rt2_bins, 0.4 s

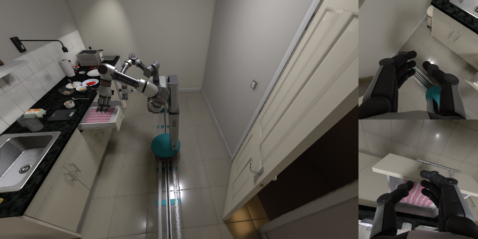R 463 -191 956, 24 -2 -97, -33 94 -10, 15, tips 0 -19 144, 23 13 146, 0 13 146, -23 13 146. L 365 545 1369, 31 48 -82, 61 -76 -22, 13, tips 0 19 144, 23 -13 146, 0 -13 146, -23 -13 146. Base. Camera -35 1248 1910, -9 -73 -68, -99 10 3

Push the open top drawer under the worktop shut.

0 119 90 62 125 119 144 228 128 123 131 128 133 130 128 133 130 128 133 130 119 146 124 143 106 154 228 128 133 131 128 123 130 128 123 130 128 123 130 128 128 128
